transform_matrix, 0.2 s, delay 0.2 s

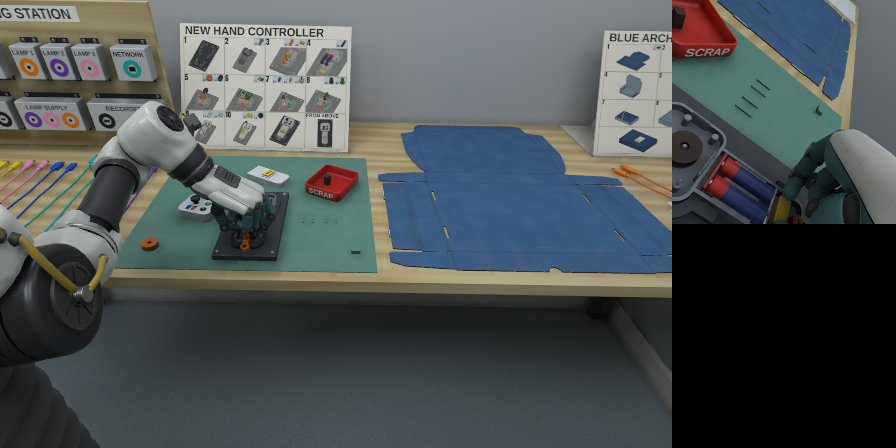R 343 -395 24, 0 -2 -100, -15 -99 2, 9, tips 16 30 107, 18 62 109, 7 45 63, -11 43 56, -22 42 51. Base. Camera -224 -463 458, 79 -12 -60, -14 -99 1
matrix: 0.989 -0.147 0.000 0.343 -0.147 -0.989 -0.025 -0.395 0.004 0.025 -1.000 0.024; gripper: 0.009; thumb: 0.016 0.030 0.107; index: 0.018 0.062 0.109; middle: 0.007 0.045 0.063; ring: -0.011 0.043 0.056; little: -0.022 0.042 0.051
base: 0.000 0.000 0.000

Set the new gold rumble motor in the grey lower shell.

matrix: 0.989 -0.147 -0.001 0.342 -0.147 -0.989 -0.023 -0.395 0.002 0.023 -1.000 0.022; gripper: 0.020; thumb: 0.016 0.022 0.107; index: 0.017 0.071 0.108; middle: 0.007 0.044 0.068; ring: -0.011 0.042 0.059; little: -0.022 0.041 0.054
